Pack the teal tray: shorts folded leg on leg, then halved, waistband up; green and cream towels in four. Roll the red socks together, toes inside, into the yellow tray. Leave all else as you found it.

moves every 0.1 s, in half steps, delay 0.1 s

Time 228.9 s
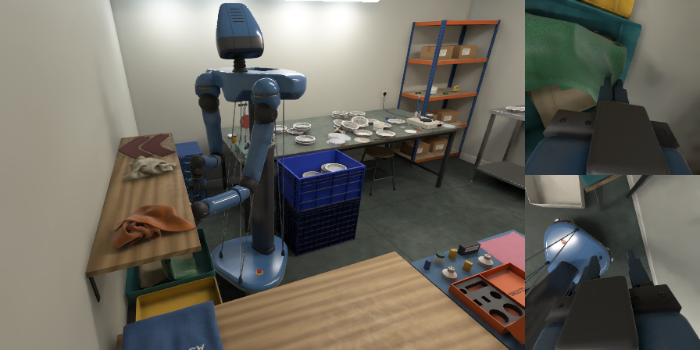C526 R404708593492598481402489486051e423675679 L392706488435572476433431474008e479668566

R500530500e500532500 L500530500e500532500
R500544500e500542500 L500542500e500542500
R500548500e501542502 L499548498e500542500
R500546500e501540502 L500546500e500540500
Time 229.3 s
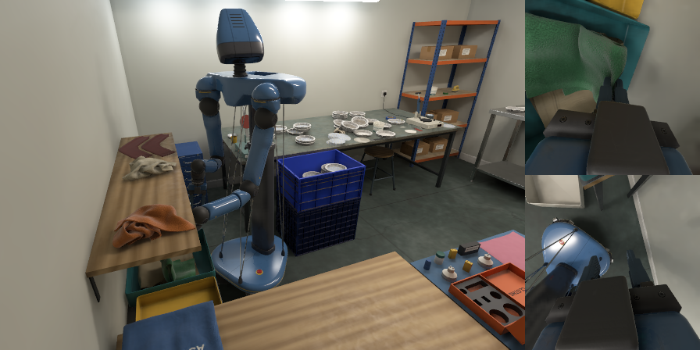C526 R404716593492598481402489486051e423681679 L392713489435572476433431474008e479674566

R500536500e500540500 L500536500e500540500
R500520500e500536496 L501520502500500500500e500534500
hold
hold
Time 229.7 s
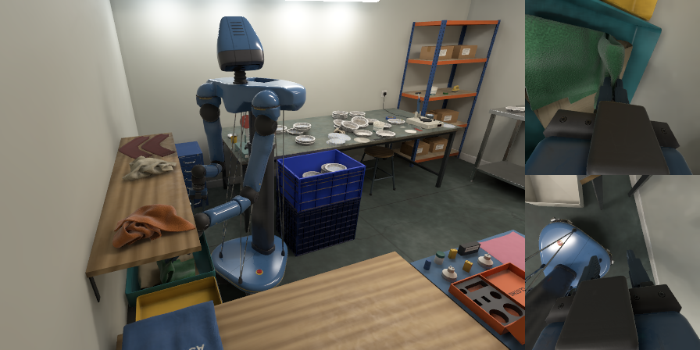C526 R404723593492598481402489486051e423690679 L392720489435572476433431474008e479683566

L500500500
R501502502
hold
L497500499
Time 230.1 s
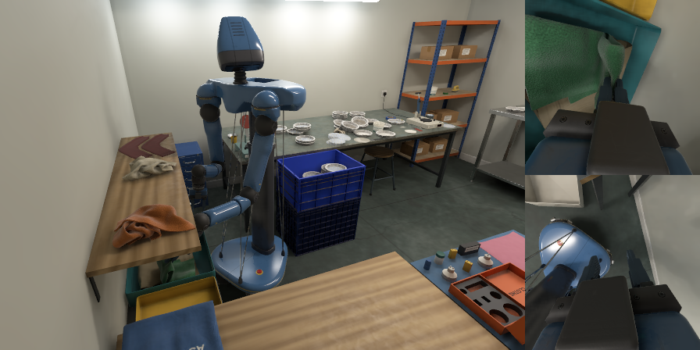C526 R404723593492598481402489486051e423690679 L392720489435572476433431474008e479683566

L492502498
L484506498
L476506496500498500500
L473508496500496500500
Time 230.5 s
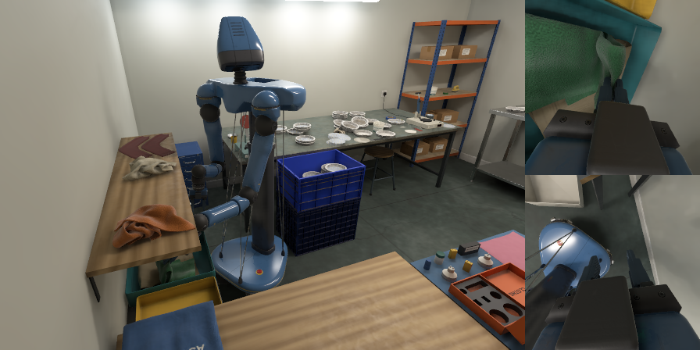C526 R404723593492598481402489486051e423690679 L390721488435572476433431474008e478682565

L473508496
L473508496500498500500
L474508493500496500500
L475510495
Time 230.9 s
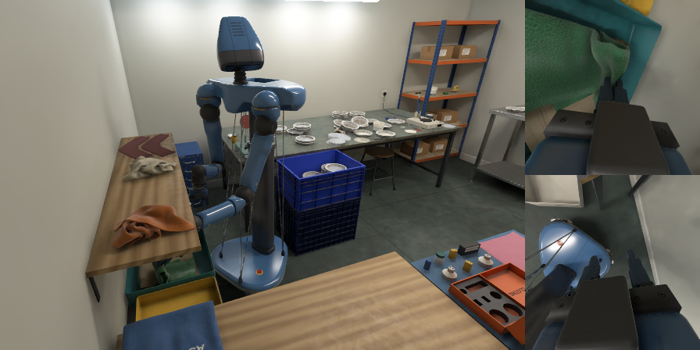C526 R404723593492598481402489486051e423690679 L383723487436572474433431473008e474680563

L472508494
L474510493500498500500
L474508493500496500500
L474508493
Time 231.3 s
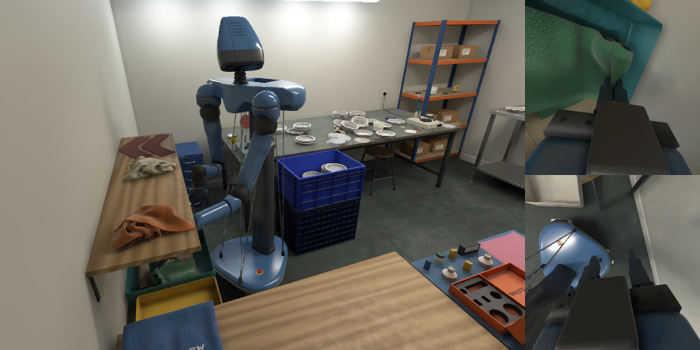C526 R404723593492598481402489486051e423690679 L378725485436572473433431472008e469677560

L475508490
L475510490
L476510492499498503500
L476508492
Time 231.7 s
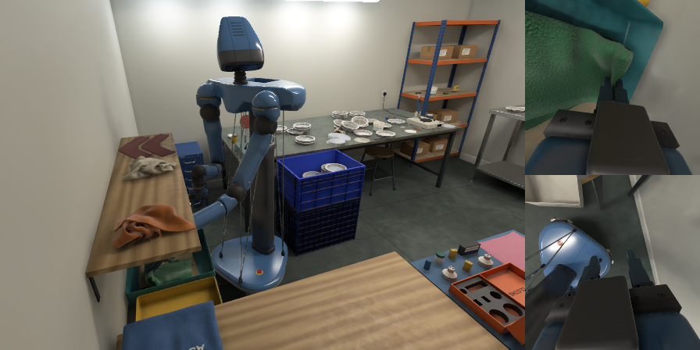C526 R404723593492598481402489486051e423690679 L372727483437572473434431471008e464673557

L476508492500498500500
L473508491
L473510491
L478508492
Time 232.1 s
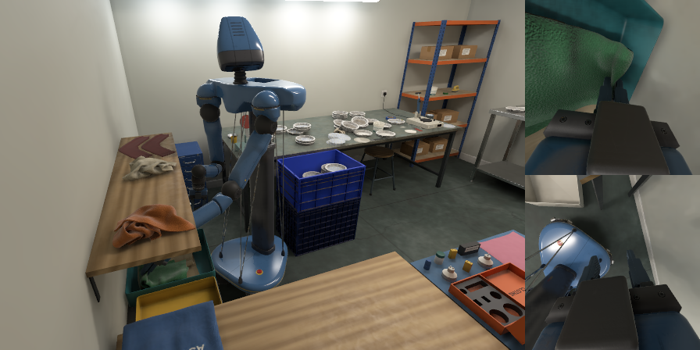C526 R404723593492598481402489486051e423690679 L366730481437572472434431471008e459668553

L484506494
L490504495500498500500
hold
hold
